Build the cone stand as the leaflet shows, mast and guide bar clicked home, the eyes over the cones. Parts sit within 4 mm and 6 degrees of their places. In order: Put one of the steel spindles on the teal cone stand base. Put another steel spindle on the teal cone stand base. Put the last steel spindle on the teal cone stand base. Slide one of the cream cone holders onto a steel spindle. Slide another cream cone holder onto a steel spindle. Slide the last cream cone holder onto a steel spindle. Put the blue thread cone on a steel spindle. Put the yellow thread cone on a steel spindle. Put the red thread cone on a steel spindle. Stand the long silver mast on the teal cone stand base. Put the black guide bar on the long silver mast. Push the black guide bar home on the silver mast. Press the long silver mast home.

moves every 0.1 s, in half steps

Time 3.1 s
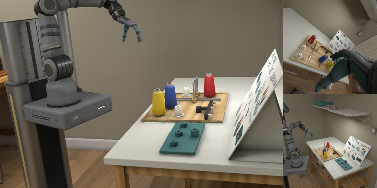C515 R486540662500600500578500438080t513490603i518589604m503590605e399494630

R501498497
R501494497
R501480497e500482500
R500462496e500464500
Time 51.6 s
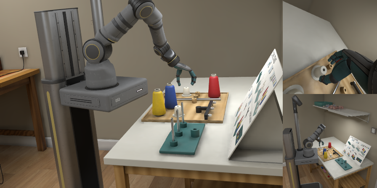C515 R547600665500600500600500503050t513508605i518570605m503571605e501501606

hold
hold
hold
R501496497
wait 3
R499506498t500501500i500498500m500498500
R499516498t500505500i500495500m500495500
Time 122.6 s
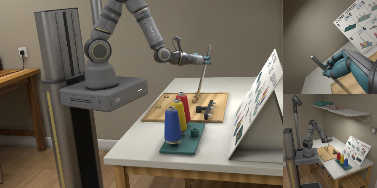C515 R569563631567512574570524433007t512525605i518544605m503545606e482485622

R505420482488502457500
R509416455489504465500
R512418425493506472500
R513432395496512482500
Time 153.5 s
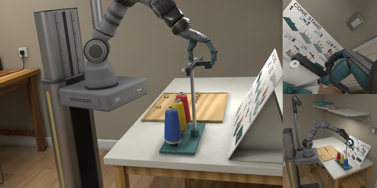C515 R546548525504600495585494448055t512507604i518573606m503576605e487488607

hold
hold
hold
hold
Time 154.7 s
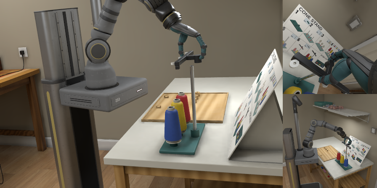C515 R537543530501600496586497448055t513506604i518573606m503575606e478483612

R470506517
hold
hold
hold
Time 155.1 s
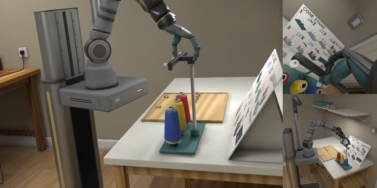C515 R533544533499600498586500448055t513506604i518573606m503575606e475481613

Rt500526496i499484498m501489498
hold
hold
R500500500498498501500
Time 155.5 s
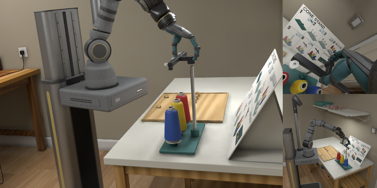C515 R533544533499600498586500448055t512506604i519573605m503575605e476482613

R501500502498496501500
R501500502497492499500
R501500502497490499500
R500502500497490499500
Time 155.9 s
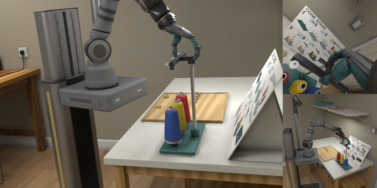C515 R534544533499600496588499452055t512506604i519573605m503575605e475481613

R498502501498492501500
hold
R500500500
hold
hold
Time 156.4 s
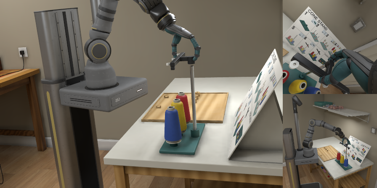C515 R533545533499600496589499454055t512506604i519573605m503575605e474481612

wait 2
R500502500
R502506499500502500500
R502510499
R502512499
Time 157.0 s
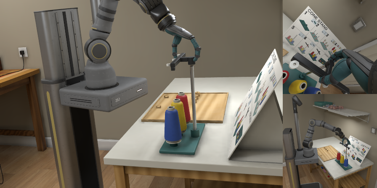C515 R534545533499600496589499454055t512506604i519573605m503575605e474481612

R499512498500502500500
R499512498
R499514498
R499514498
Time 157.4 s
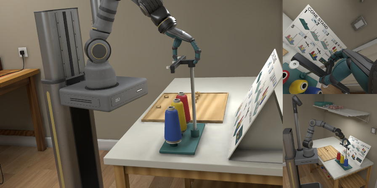C515 R534548533499600496588499453055t512506604i519572605m502575605e475481612

R500514500
R500514500
R500514500
R499514498
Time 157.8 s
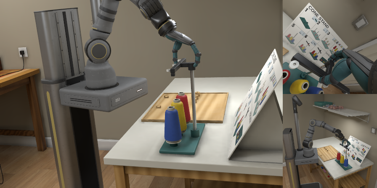C515 R534550533499600496588499453055t512506604i519572605m502575605e476482612

R499512498
R499510498
hold
hold
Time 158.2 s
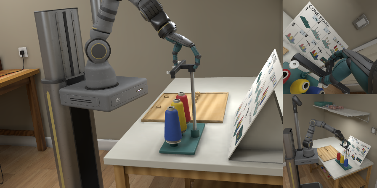C515 R533551533499600495588499453055t512506604i519572605m502575605e476482612

hold
Rt501513499i499492500m501495500
R502502499t501500500i500500501m500499500
Rt500499500i500501500m500501500
R500500500t500499500i500501500m500502500
R500494500t500499500i500502500m500502500
R499482498t500498500i500503500m500503500
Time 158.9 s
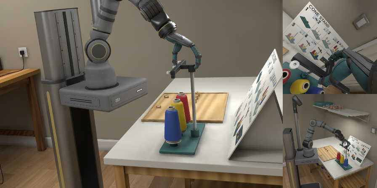C515 R534551533499600496588499453060t512503604i519575606m502578605e476482612

R496462502t500491500i499508500m500508500
R490446507t501488500i499511500m501511500
R479444521t501491500i499508500m501508500
R467456532m501502500
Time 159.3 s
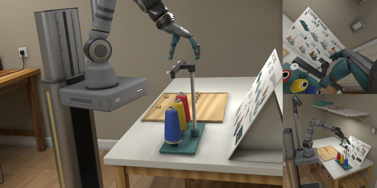C515 R532543535499600495588499453080t512492604i518586605m503587605e472480613

R457468539t500501500e446484536
R443478553t500501500e478500573
R431480568e506516611
R421478579e510528629
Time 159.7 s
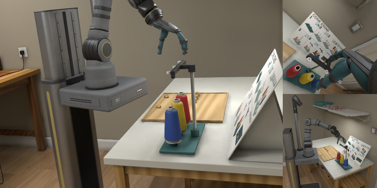C515 R522540545499600496588499453080t513493604i518586605m503586605e466479624

R417480581e513538625
R426488572e518546609
R438496560e524548589
R455500545e527542563
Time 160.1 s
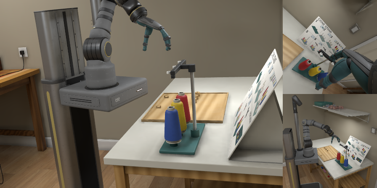C515 R510538557499600495588498453080t513493604i518586605m503586605e468486643

R469500529e522532540
R483500515e517520521
hold
hold
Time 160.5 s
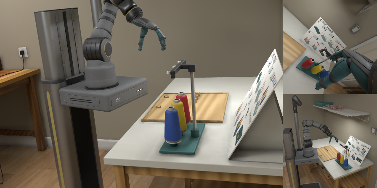C515 R507538560499600495588499453080t513493604i518586605m503586605e471490649

hold
hold
hold
hold
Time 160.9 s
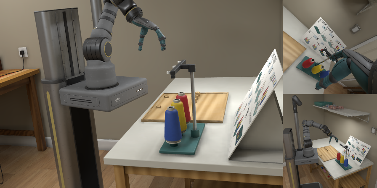C515 R507538560499600495588499453080t513493604i518586605m503586605e472490648

hold
hold
hold
hold
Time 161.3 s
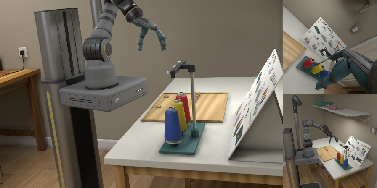C515 R507538560499600495588499453080t513493604i518586605m503586605e472490648

done
